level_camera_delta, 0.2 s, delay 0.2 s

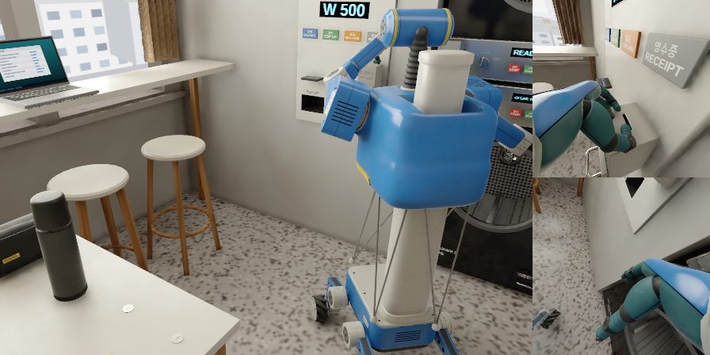R 693 602 1713, 3 98 -21, -14 21 97, 96, tips 15 -12 123, 21 106 124, 4 106 125. L 503 340 2055, 41 70 58, 82 0 -57, 19, tips 17 -23 106, 17 -70 108, 6 -44 74. Base. Camera 679, 0 42 91, 100 0 0

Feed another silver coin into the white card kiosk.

R500500500 L452489464496505509499t500500500i500501500m500500500 B500500500
